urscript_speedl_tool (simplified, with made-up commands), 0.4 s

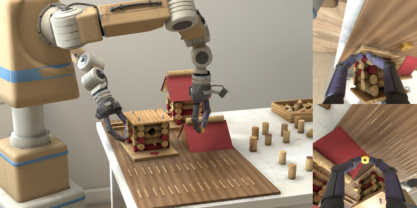R 138 558 1594, 1 100 0, -51 0 -86, 15, tips 0 -16 146, 0 16 146. L -117 622 1679, 46 76 -45, 71 -1 71, 5, tips 0 10 146, 0 -11 147. Base. Camera 658, 0 29 96, 100 1 0

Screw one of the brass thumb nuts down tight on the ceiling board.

right: speedl(in_tool([-0.063, 0.038, -0.058, 0.00, 0.00, -0.70]), a=5)
right: rq_move(254)
right: set_thumb([0.000, 0.000, 0.000])
right: set_index([0.000, 0.000, 0.000])
left: speedl(in_tool([0.000, 0.000, 0.000, 0.00, 0.00, 0.00]), a=5)
left: rq_move(222)
left: set_thumb([0.000, -0.003, -0.001])
left: set_index([0.000, 0.000, 0.000])
set_base([0.000, 0.000, 0.000])
